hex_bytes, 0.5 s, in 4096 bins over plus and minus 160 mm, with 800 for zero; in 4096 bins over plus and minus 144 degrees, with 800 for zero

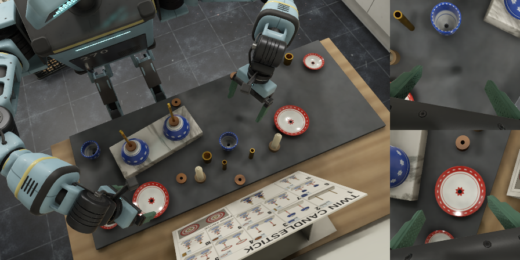R -234 835 188, 23 93 29, 79 0 -61, 110. L 89 831 480, -25 94 -23, -67 0 74, 110. Base. Camera 916, -7 90 44, 100 8 0

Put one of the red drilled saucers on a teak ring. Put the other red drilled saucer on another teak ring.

7878728A47FE7E680000B33339B7038047F8802000800800800
